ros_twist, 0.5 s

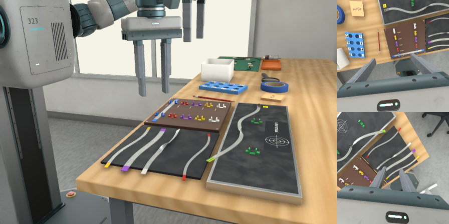R 576 -138 954, 0 0 -100, -68 -74 0, 48. L 556 227 1049, 0 0 -100, 0 -100 0, 128. Camera 870 -739 1125, -37 87 -33, 92 39 -2

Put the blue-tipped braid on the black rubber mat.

right_twist: {linear: {x: -0.082, y: 0.178, z: -0.051}, angular: {x: -0.01, y: -0.01, z: -0.71}}
right_gripper: {position: 0.030}
left_twist: {linear: {x: 0.000, y: 0.001, z: 0.000}, angular: {x: 0.00, y: 0.00, z: 0.00}}
left_gripper: {position: 0.128}
